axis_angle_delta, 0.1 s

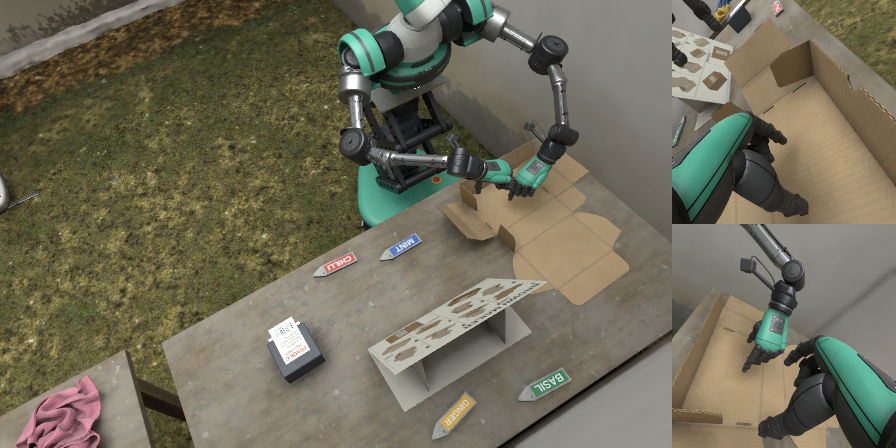R 604 -74 966, 3 16 -99, 24 96 16, 54, tips 16 -1 125, 15 91 126, 7 43 74, -10 40 66, -21 39 59. L 596 64 823, 1 2 -100, -14 99 2, 53, tips 13 3 125, 17 -86 129, 6 -44 74, -10 -40 67, -21 -39 60. Base. Camera 1144 -726 2049, -52 15 -84, 46 88 -13

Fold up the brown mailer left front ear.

right position: -0.9 2.8 -2.2; rotation: -0.64 0.04 0.77 5.9; gripper: 4.8; thumb: -0.1 0.5 0.0; index: 0.0 -0.2 -0.1; middle: 0.0 0.0 -0.1; ring: 0.0 0.1 0.0; little: 0.0 0.0 0.0
left position: -2.0 3.2 3.6; rotation: -0.08 -0.04 1.00 8.7; gripper: 5.9; thumb: 0.1 0.3 0.0; index: -0.2 -1.1 -0.3; middle: 0.0 0.0 0.0; ring: 0.0 0.0 0.0; little: 0.0 0.0 0.0
base: 0.0 0.0 0.0
